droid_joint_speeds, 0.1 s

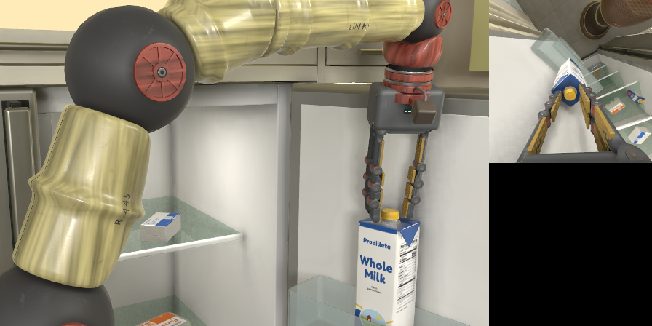R joints 31 11 1 73 10 88 -55, 549 -254 1615, 18 9 -98, -41 91 1, 40. Torso joints 452. Camera -253 -330 1817, 92 36 -18, 36 -93 0

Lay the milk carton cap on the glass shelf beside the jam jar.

[-0.13, -0.17, 0.03, 0.16, -0.26, -0.27, 1.44, 0.70, 0.000]
